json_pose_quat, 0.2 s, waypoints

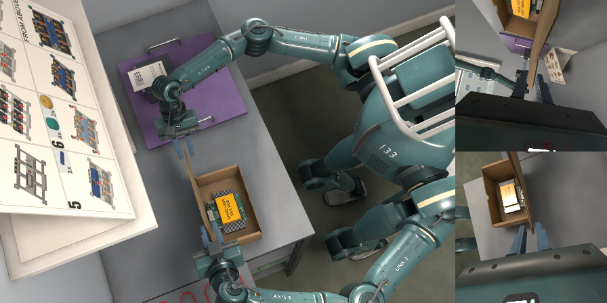R 602 -148 990, 1 53 -85, 100 -2 0, 20. L 600 102 1068, 0 -88 -47, 100 1 -2, 20. Base. Camera 594 409 2301, -7 -37 -93, -95 30 -4
{"right": {"position": [0.602, -0.148, 0.990], "rotation": [0.192, -0.689, -0.672, -0.194], "gripper": 0.020}, "left": {"position": [0.600, 0.102, 1.068], "rotation": [0.360, 0.600, 0.612, -0.369], "gripper": 0.020}, "base": [0.000, 0.000, 0.000]}

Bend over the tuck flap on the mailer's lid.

{"right": {"position": [0.602, -0.132, 0.964], "rotation": [0.190, -0.689, -0.671, -0.195], "gripper": 0.000}, "left": {"position": [0.600, 0.077, 1.055], "rotation": [0.359, 0.598, 0.613, -0.372], "gripper": 0.000}}
